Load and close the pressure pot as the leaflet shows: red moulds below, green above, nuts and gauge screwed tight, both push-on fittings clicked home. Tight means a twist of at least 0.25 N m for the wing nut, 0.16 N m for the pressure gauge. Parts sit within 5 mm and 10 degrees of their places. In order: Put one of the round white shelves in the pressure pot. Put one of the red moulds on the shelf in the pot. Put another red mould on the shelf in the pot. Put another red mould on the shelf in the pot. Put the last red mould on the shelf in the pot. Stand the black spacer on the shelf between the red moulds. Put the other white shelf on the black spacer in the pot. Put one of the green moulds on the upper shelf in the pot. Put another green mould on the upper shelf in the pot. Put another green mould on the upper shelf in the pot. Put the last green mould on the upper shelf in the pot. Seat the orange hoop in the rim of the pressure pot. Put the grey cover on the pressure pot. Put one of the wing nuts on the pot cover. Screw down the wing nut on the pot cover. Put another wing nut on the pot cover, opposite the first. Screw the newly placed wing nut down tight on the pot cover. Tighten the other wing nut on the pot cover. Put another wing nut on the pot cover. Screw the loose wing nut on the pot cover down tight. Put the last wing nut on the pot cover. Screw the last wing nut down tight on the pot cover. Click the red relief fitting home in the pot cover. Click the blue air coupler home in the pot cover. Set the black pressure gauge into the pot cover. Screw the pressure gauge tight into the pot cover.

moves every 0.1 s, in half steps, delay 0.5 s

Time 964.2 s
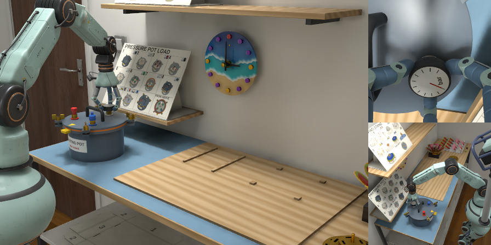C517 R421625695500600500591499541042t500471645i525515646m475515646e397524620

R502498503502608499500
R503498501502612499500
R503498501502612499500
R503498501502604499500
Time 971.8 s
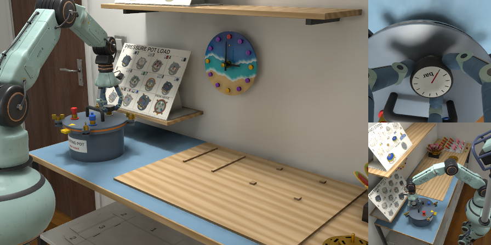C517 R421626695500600499547499412042t500473645i529508645m481522645e397525621

R503482501500484500500t500490500i508508500m490502500
R500462500t500489501i505509501m489502500
R498432497t500493500i502508500m490498500
R493412492t500498500i499504500m495497500
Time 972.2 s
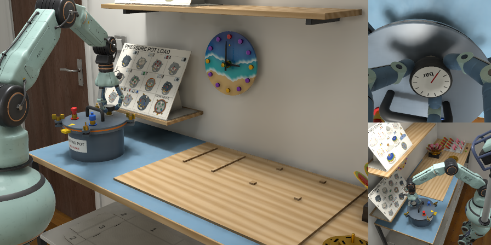C517 R421625695500600499556499417046t500471646i530510646m477522646e397525621

R480410477i499502500
R463422459
R448440445m500499500
R437456434
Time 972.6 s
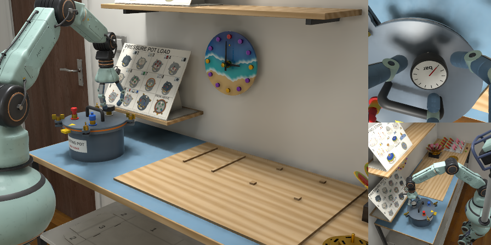C517 R421619695501600499563499423064t500460646i536517646m468524646e397524619

R439472433
R445482439
R460492458
R475496475
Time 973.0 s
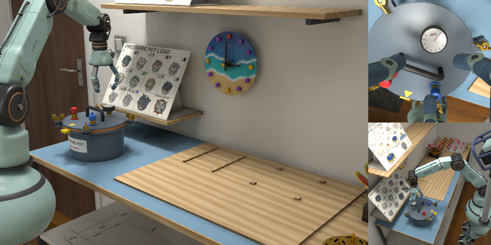C517 R416601689501600500563499423065t500460646i535520646m465521646e393514611

R489498488
hold
R500500500500498500500
hold
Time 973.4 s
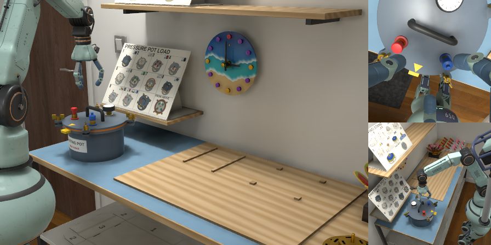C517 R403596675501600500563499423065t500460646i535520646m465521646e386503597

R500500500500500500500
hold
hold
hold
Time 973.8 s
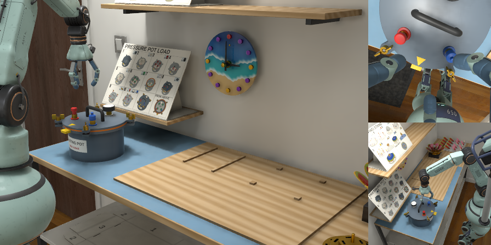C517 R401595673501600499564499423065t500460646i535520646m465521646e384501594

hold
hold
hold
hold
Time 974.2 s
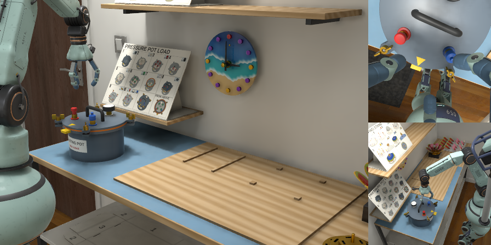C517 R401595673501600499564499423065t500460646i535520646m465521646e384501594

hold
hold
hold
hold
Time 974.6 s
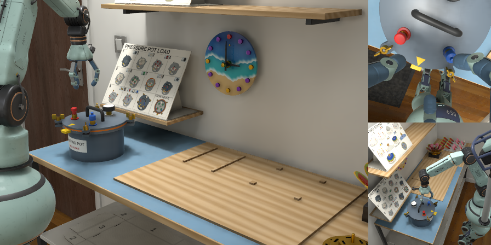C517 R401595673501600499564499423065t500460646i535520646m465521646e384501594

done
